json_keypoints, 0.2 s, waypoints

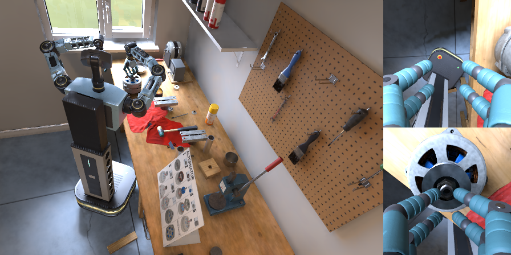R 489 -4 163, 0 0 -100, -19 -98 0, 15, tips 18 -16 130, 19 16 130, -19 14 131, -19 -14 131. L 398 181 200, 2 2 -100, 51 -86 0, 36, tips 19 26 131, 19 -26 131, -19 -26 131, -19 25 131. Base. Camera -919 -617 1281, 69 3 -72, 24 -95 19
{"right": {"points": [488.7, -4.5, 282.6, 492.3, 13.3, 162.7, 485.5, -21.3, 162.5], "thumb": [18.2, -15.6, 130.5], "index": [18.6, 15.9, 130.4], "middle": [-18.6, 14.4, 130.8], "ring": [-18.6, -14.2, 130.7]}, "left": {"points": [395.3, 179.0, 320.2, 411.8, 156.7, 200.1, 383.2, 205.0, 200.4], "thumb": [18.6, 26.2, 130.8], "index": [18.6, -26.2, 131.0], "middle": [-18.6, -25.7, 130.9], "ring": [-18.6, 25.4, 131.1]}, "base": [0.0, 0.0, 0.000]}

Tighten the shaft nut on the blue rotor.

{"right": {"points": [490.0, -7.1, 285.1, 491.3, 12.1, 165.2, 488.6, -25.4, 165.0], "thumb": [18.2, -17.5, 130.5], "index": [18.6, 18.4, 130.4], "middle": [-18.6, 16.4, 130.8], "ring": [-18.6, -16.2, 130.8]}, "left": {"points": [395.7, 179.1, 320.0, 412.1, 157.0, 199.8, 383.7, 205.2, 200.2], "index": [18.6, -26.0, 131.0], "middle": [-18.6, -25.5, 131.2], "ring": [-18.6, 24.8, 130.4]}, "base": [0.0, -0.2, 0.000]}
